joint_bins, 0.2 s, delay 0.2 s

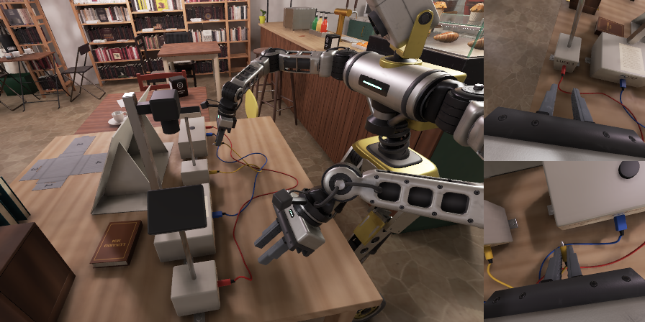R joints 87 51 -98 95 -108 69 -125, 534 -267 64, 31 -4 -95, -11 -99 0, 11. L joints 88 67 -95 109 59 -53 -134, 545 296 126, 64 -7 -76, -11 -99 0, 28. Torso joints 390. Base. Camera 653 577 556, -20 -80 -57, -96 27 -3

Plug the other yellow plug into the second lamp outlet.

125 130 129 118 131 123 117 0 128 128 128 128 128 128 128 65 128 128 128 128
